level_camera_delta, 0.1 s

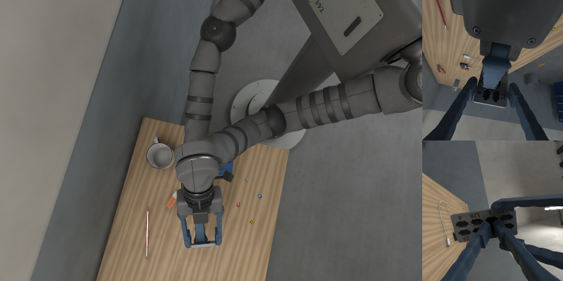R -33 682 -153, 9 -18 -98, -1 -98 18, 6. L -26 656 -147, 3 68 -73, 100 4 8, 60. Camera 889, -1 99 16, 100 1 0

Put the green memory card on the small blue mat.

R501506498500500500502 L500500500500500500491
